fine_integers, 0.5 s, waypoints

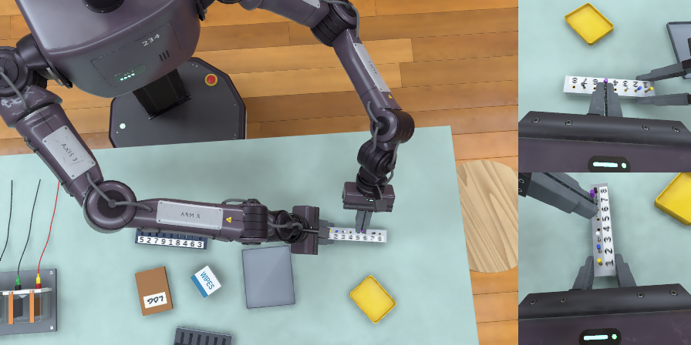R 620 198 20, 36 56 -75, 85 -53 0, 30. L 645 270 54, 58 -37 -73, -54 -84 -1, 2. Base. Camera 585 13 1332, -14 8 -99, 48 87 1
62046,19835,2047,-23206,-12841,-8873,2977,64521,27028,5438,26332,-7779,10463,222,0,0,0

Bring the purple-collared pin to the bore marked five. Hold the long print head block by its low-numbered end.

62035,19859,2019,-23193,-12834,-8909,130,64467,26902,5245,26382,-7619,10430,7,3,6,3
